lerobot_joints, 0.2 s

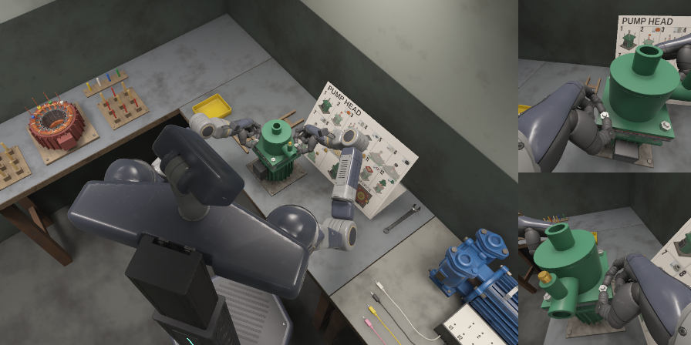R joints 31 43 -37 69 76 -83 -10, 537 -100 172, -37 58 -72, 84 54 0, 3, tips 18 34 106, 20 59 108, 6 45 63, -10 43 56, -22 42 51. L joints 41 33 -62 99 45 -65 33, 514 36 170, -7 -57 -82, -99 14 -1, 2, tips 20 -36 107, 18 -60 107, 7 -45 63, -10 -43 56, -22 -42 51. Torso joints 574. Base. Camera -329 -306 1466, 48 19 -86, 33 -94 -3
{"right_j1.pos": 31.4, "right_j2.pos": 42.5, "right_j3.pos": -37.2, "right_j4.pos": 69.1, "right_j5.pos": 76.2, "right_j6.pos": -83.0, "right_j7.pos": -9.8, "right_grip.pos": 3, "right_thumb_x.pos": 17.8, "right_thumb_y.pos": 34.4, "right_thumb_z.pos": 106.0, "right_index_x.pos": 19.6, "right_index_y.pos": 59.1, "right_index_z.pos": 107.8, "right_middle_x.pos": 6.4, "right_middle_y.pos": 44.6, "right_middle_z.pos": 63.1, "right_ring_x.pos": -9.8, "right_ring_y.pos": 42.8, "right_ring_z.pos": 56.2, "right_little_x.pos": -22.1, "right_little_y.pos": 42.0, "right_little_z.pos": 51.2, "left_j1.pos": 40.9, "left_j2.pos": 33.5, "left_j3.pos": -61.8, "left_j4.pos": 99.0, "left_j5.pos": 44.6, "left_j6.pos": -64.5, "left_j7.pos": 33.3, "left_grip.pos": 2, "left_thumb_x.pos": 20.0, "left_thumb_y.pos": -35.7, "left_thumb_z.pos": 107.0, "left_index_x.pos": 18.1, "left_index_y.pos": -60.0, "left_index_z.pos": 107.5, "left_middle_x.pos": 6.5, "left_middle_y.pos": -44.7, "left_middle_z.pos": 62.5, "left_ring_x.pos": -9.9, "left_ring_y.pos": -43.1, "left_ring_z.pos": 55.5, "left_little_x.pos": -21.8, "left_little_y.pos": -42.0, "left_little_z.pos": 50.8, "t1.pos": 573.5, "forward.pos": 0.0, "left.pos": 0.0, "turn_left.pos": 0.0}

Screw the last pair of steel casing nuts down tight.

{"right_j1.pos": 31.3, "right_j2.pos": 42.2, "right_j3.pos": -37.4, "right_j4.pos": 69.3, "right_j5.pos": 75.9, "right_j6.pos": -82.5, "right_j7.pos": -9.6, "right_grip.pos": 4, "right_thumb_x.pos": 16.8, "right_thumb_y.pos": 32.4, "right_thumb_z.pos": 106.0, "right_index_x.pos": 18.6, "right_index_y.pos": 61.1, "right_index_z.pos": 107.8, "right_middle_x.pos": 6.4, "right_middle_y.pos": 44.7, "right_middle_z.pos": 63.2, "right_ring_x.pos": -10.0, "right_ring_y.pos": 42.2, "right_ring_z.pos": 55.6, "right_little_x.pos": -21.8, "right_little_y.pos": 42.0, "right_little_z.pos": 51.2, "left_j1.pos": 40.4, "left_j2.pos": 34.1, "left_j3.pos": -61.9, "left_j4.pos": 98.7, "left_j5.pos": 45.4, "left_j6.pos": -65.0, "left_j7.pos": 32.9, "left_grip.pos": 0, "left_thumb_x.pos": 20.0, "left_thumb_y.pos": -60.7, "left_thumb_z.pos": 86.9, "left_index_x.pos": 23.4, "left_index_y.pos": -36.7, "left_index_z.pos": 91.2, "left_middle_x.pos": 6.6, "left_middle_y.pos": -44.4, "left_middle_z.pos": 63.1, "left_ring_x.pos": -10.0, "left_ring_y.pos": -43.4, "left_ring_z.pos": 55.3, "left_little_x.pos": -21.4, "left_little_y.pos": -42.0, "left_little_z.pos": 50.7, "t1.pos": 573.4, "forward.pos": -0.1, "left.pos": 0.0, "turn_left.pos": 0.0}
